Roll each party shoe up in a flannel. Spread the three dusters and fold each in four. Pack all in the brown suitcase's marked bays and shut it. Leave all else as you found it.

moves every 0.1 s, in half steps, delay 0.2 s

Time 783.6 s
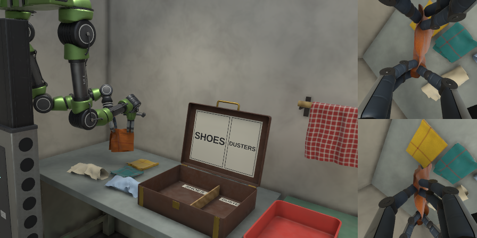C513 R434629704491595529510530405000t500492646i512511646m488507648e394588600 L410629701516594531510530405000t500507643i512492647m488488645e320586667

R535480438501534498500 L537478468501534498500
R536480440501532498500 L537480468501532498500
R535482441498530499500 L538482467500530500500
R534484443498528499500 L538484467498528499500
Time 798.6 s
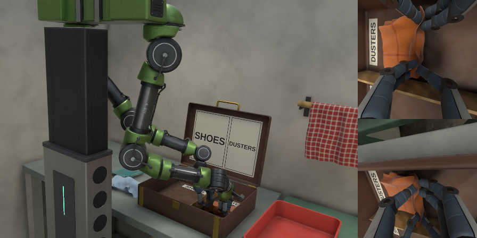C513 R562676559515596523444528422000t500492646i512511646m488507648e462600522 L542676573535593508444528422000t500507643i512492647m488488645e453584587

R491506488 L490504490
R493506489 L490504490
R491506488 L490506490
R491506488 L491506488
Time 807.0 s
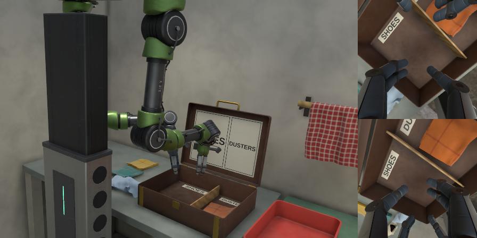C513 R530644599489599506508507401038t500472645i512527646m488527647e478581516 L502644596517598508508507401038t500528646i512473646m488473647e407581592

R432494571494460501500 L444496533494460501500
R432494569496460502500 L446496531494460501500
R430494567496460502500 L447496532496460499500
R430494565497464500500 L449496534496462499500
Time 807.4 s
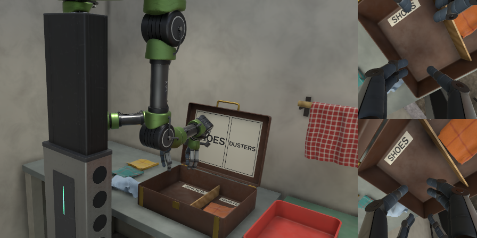C513 R519643611488599498532502405038t500472645i512527646m488527647e485582523 L493643602514599508532503405038t500528646i512473646m488473647e397582589

R431496563497466500500 L450498535497466500500
R435496561500468500500 L452498536497468500500
R438498558499470502500 L455498536499470502500
R440498555500472500500 L457498535500472500500
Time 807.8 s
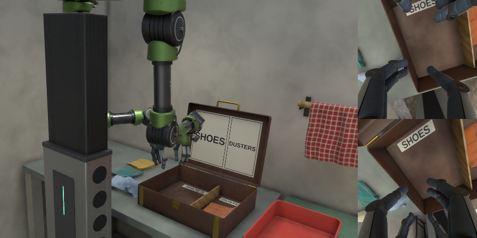C513 R507643623489599493552500415038t500472645i512527646m488527647e489581532 L484643608512599508553500415038t500528646i512473646m488473647e388581586

R441498553500476500500 L459498537502474501500
R444496550502478501500 L462500536500478500500
R446496547502478501500 L463498535500480500500
R449498544502480501500 L464498533500480500500
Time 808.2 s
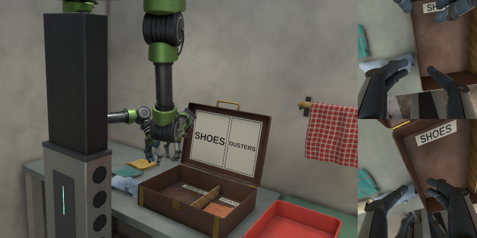C513 R497643633491599491566499425038t500472645i512527646m488527647e491580542 L476643615511599509566500425038t500528646i512473646m488473647e383581582

R451498541502482501500 L466498532502482501500
R456498537502484501500 L470498530502484501500
R460498535500486500500 L472500529502486501500
R464498530500488500500 L475500526500486500500
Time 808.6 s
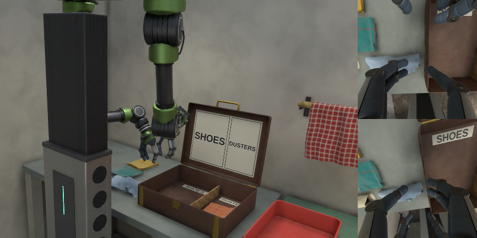C513 R487642641491599490575500434038t500472645i512527646m488527647e490578550 L470642621510599510575499434038t500528646i512473646m488473647e381580579

R469498527500490500500 L477500523500488500500
R479498517 L485498513
R489498507502496501500
hold
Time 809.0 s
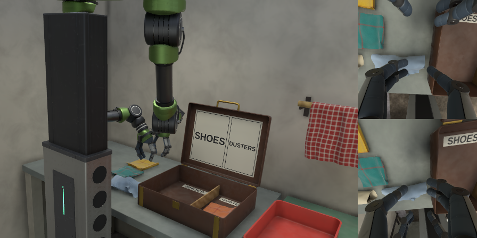C513 R481642647492599489580500440038t500472645i512527646m488527647e490576557 L465643626509599510580499440038t500528646i512473646m488473647e380579576

hold
R500498497500500500500
hold
hold
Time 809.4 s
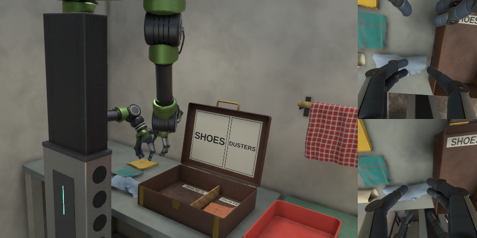C513 R480642648492599490581500441038t500472645i512527646m488527647e489576558 L464642627508599511581500441038t500528646i512473646m488473647e380579576

L501500498
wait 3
B500503500
B500513500
B500526500
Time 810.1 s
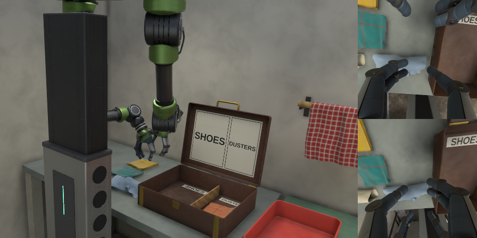C513 R480642648492599489581500441038t500472645i512527646m488527647e489576558 L465643627508599511581500441038t500528646i512473646m488473647e380579576

B500539499
R489500507 B500549499
B500555500
B500555500
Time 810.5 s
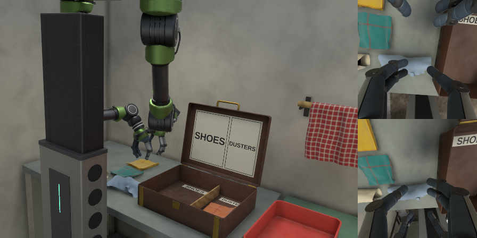C513 R473642653491599490581501441038t500472645i512527646m488527647e482576564 L458642632508599511581500441038t500528646i512473646m488473647e373579581

B500551500
B500544500
L509498492 B500533500
B500520500
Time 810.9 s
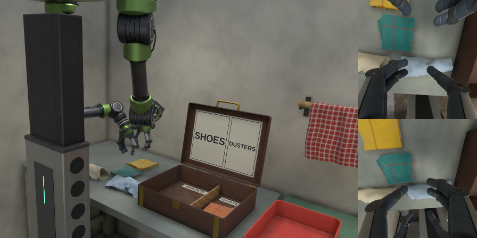C513 R452642668492599489581500441038t500472645i512527646m488527647e463576577 L437643647509599510581499441038t500528646i512473646m488473647e354579595

R505498494
hold
hold
hold
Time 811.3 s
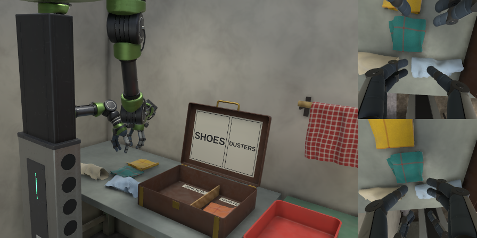C513 R445642673492599489581500441038t500472645i512527646m488527647e455576583 L430643653509599511581499441038t500528646i512473646m488473647e346579601

hold
hold
hold
hold
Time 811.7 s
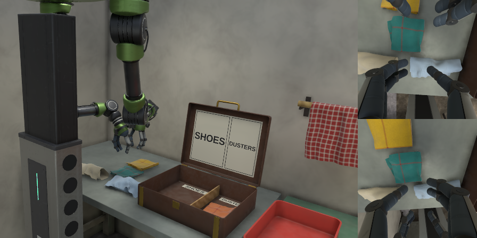C513 R446642672492599489581500441038t500472645i512527646m488527647e455576583 L431643652508599511581500441038t500528646i512473646m488473647e346579600

hold
hold
R501500496 L502500497
R500510497e502510501 L500510497e502512501
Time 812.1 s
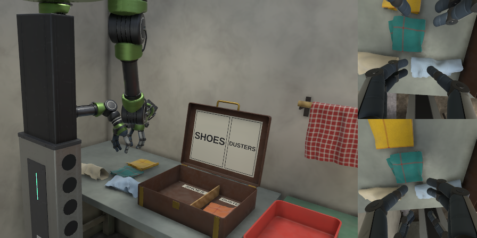C513 R445642673492599489581500441038t500472645i512527646m488527647e455576583 L430643652508599511581499441038t500528646i512473646m488473647e346579601

R498526499e502526501 L498526499e502528501
R498544499e500542503 L498544499e500544500
R498558499e500550503 L498558499e502552501
R500562497e500552503 L500562497e502554501
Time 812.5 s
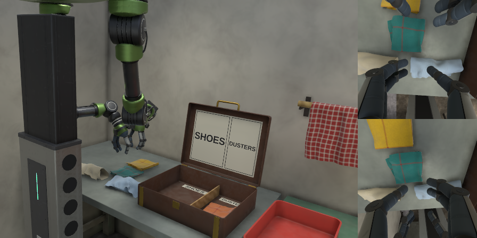C513 R446644673492599489581500441038t500472645i512527646m488527647e455577583 L431644652508599511581500441038t500528646i512473646m488473647e346581601

R500558497e500552503 L500558497e502554501
R501552498e502552501 L501552498e502552501
R501548498e502552501 L500550497e502552501
R500548497e500552500 L500550497e502552501
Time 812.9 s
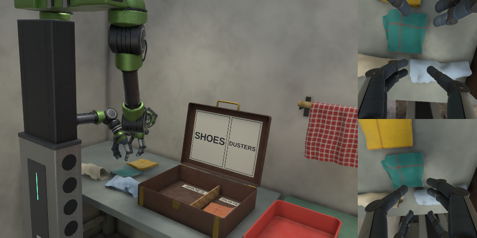C513 R445655673492599489581500441038t500472645i512527646m488527647e455586583 L431655652508599511581500441038t500528646i512473646m488473647e346590601

R498550499e500552500 L498550499e500552500
R500544497e500552500 L498542499e500552500
R500530497e500544500 L498528499e500544500
hold
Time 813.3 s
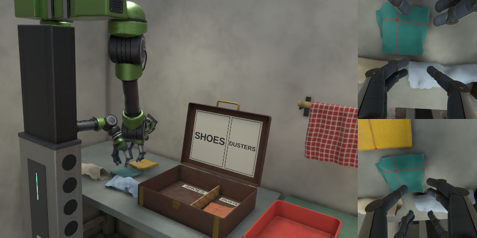C513 R446663673492599489581500441038t500472645i512527646m488527647e455595583 L431664652508599511581500441038t500528646i512473646m488473647e346599601

R500502497
hold
hold
L501500498
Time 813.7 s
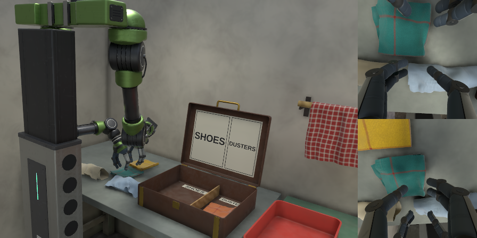C513 R446667673492599489581500441038t500472645i512527646m488527647e455601583 L430667652508599511581500441038t500528646i512473646m488473647e346605600

L501500498
R503502502 L504502501
R508506506502502501500 L508504506502502501500
R514510508502504501500 L513508513500504503500
R517514511502504501500 L518514516502504504500
